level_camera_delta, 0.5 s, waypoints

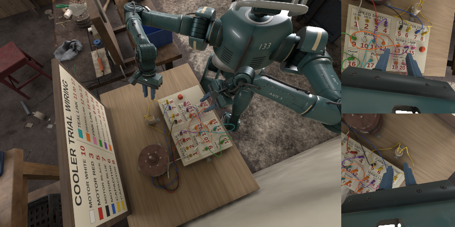R -146 615 370, -14 95 -29, -91 -1 40, 25. L 106 624 317, -51 86 -4, -30 -14 95, 40. Base. Camera 1598, -7 91 41, 100 8 0

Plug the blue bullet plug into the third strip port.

R500500500500500500500 L652487425506438478500 B500500500
